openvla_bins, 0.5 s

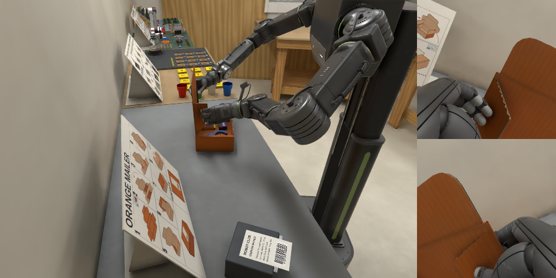R -48 -194 1155, -10 79 -60, -99 -9 6, 2, tips 12 34 102, 19 48 104, 3 48 104, -10 48 103, -23 48 92. L 1 -107 1023, -47 -8 88, 85 -30 43, 31, tips 13 -18 104, 17 -63 104, 3 -60 105, -11 -61 102, -23 -62 92. Base. Camera 1463, -1 -82 -57

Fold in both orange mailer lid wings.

128 128 128 128 128 128 0 128 128 128 128 131 130 128 128 128 128 128 128 128 128 128 127 146 102 130 164 152 126 128 131 128 129 125 129 128 125 128 128 124 128 128 125 128 128 128 128
